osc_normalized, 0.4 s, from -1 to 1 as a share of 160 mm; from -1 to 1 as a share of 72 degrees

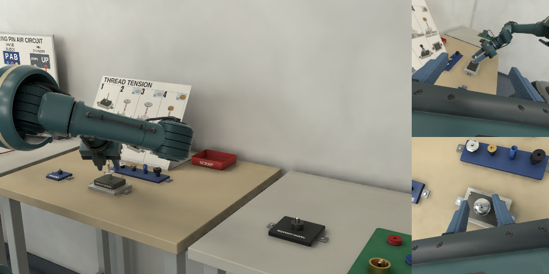R 436 -165 72, 61 17 -78, 28 -96 1, 42. L 456 165 242, -3 -100 -7, -100 2 6, 110. Base. Camera -757 -913 574, 90 33 -29, 34 -94 -1

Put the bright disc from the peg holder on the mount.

[0.086, 0.025, 0.274, 0.000, 0.000, 0.000, 0.24, 0.000, 0.000, 0.000, 0.000, 0.000, 0.000, -1.00, 0.000, 0.000, 0.000]
